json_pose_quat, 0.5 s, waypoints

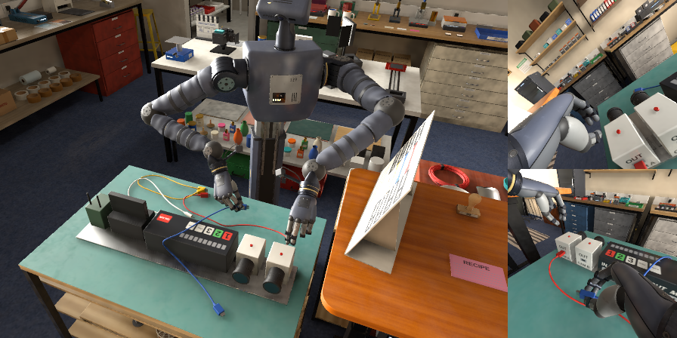R 388 -205 101, 16 52 -84, 96 -28 1, 6, tips 15 37 124, 24 58 125, 7 58 125, -10 42 56, -22 41 51. L 628 -78 171, 30 -17 -94, -83 43 -35, 15, tips 15 -32 124, 23 -62 126, 6 -62 125, -9 -40 66, -21 -39 60. Base. Camera 1314 -339 979, -78 15 -60, 16 99 4
{"right": {"position": [0.388, -0.205, 0.101], "rotation": [0.168, -0.768, -0.574, -0.230], "gripper": 0.006, "thumb": [0.015, 0.037, 0.124], "index": [0.024, 0.058, 0.125], "middle": [0.007, 0.058, 0.125], "ring": [-0.010, 0.042, 0.056], "little": [-0.022, 0.041, 0.051]}, "left": {"position": [0.628, -0.078, 0.171], "rotation": [0.089, -0.511, 0.842, -0.152], "gripper": 0.015, "thumb": [0.015, -0.032, 0.124], "index": [0.023, -0.062, 0.126], "middle": [0.006, -0.062, 0.125], "ring": [-0.009, -0.040, 0.066], "little": [-0.021, -0.039, 0.060]}, "base": [0.000, 0.000, 0.000]}

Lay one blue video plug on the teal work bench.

{"right": {"position": [0.337, -0.180, 0.030], "rotation": [0.169, -0.767, -0.575, -0.229], "gripper": 0.000, "thumb": [0.018, 0.063, 0.113], "index": [0.022, 0.045, 0.120], "middle": [0.006, 0.045, 0.118], "ring": [-0.010, 0.041, 0.056], "little": [-0.021, 0.041, 0.051]}, "left": {"rotation": [0.089, -0.511, 0.841, -0.152], "gripper": 0.016}}
